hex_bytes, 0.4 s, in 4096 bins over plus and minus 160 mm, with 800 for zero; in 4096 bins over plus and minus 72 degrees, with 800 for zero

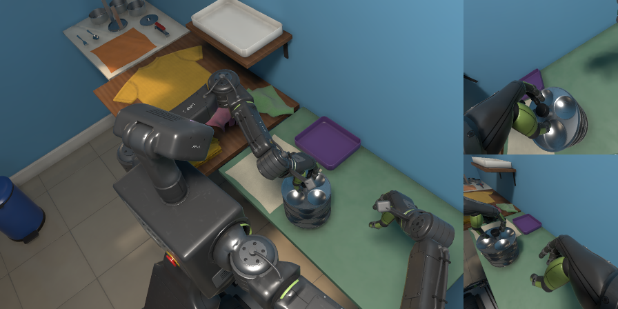R 205 956 517, -47 86 18, 36 1 93, 23, tips 15 20 124, 15 74 126, 6 43 74, -10 40 66, -21 39 59. L 42 1000 670, 0 100 -1, -68 0 -74, 42, tips 14 -18 124, 23 -75 125, 7 -75 125, -10 -40 66, -22 -39 59. Base. Camera 1182, -14 77 62, 98 18 0

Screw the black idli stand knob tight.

800800800800800800C268008008008008008008008008008008008008008008007FD7F87F68028022E7906800800800800800800800800800800800800800800800800800800
